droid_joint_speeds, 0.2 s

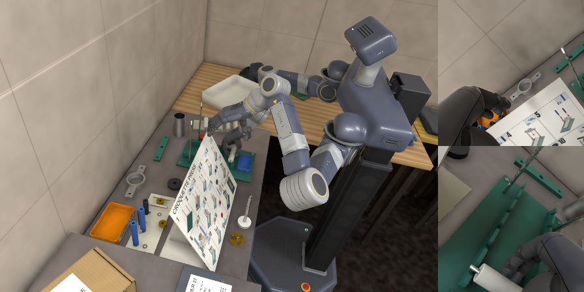R joints 18 78 -99 102 50 -83 89, 435 -3 862, -18 0 -98, 98 0 -18, 19, tips 15 29 124, 24 63 126, 6 64 125, -10 43 56, -22 42 51. L joints 63 101 -53 112 85 -96 50, 437 229 1142, 0 0 -100, -100 0 0, 96, tips 15 12 123, 21 -106 124, 4 -106 125, -13 -107 122, -28 -104 102. Torso joints 552. Base. Camera 343 1035 1744, 12 -77 -63, -97 -23 10

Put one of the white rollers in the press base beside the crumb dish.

[0.01, -0.03, -0.14, -0.02, -0.07, 0.12, 0.07, 0.96, 0.000, 0.000, 0.000, 0.000, 0.000, 0.000, 0.000, 0.000, 0.000, 0.000, 0.000, 0.000, 0.000, 0.000, 0.000, 0.00, 0.00, 0.00, 0.00, 0.00, 0.00, 0.00, 0.00, 0.000, 0.000, 0.000, 0.000, 0.000, 0.000, 0.000, 0.000, 0.000, 0.000, 0.000, 0.000, 0.000, 0.000, 0.000, -0.001, 0.000, 0.000, 0.00]
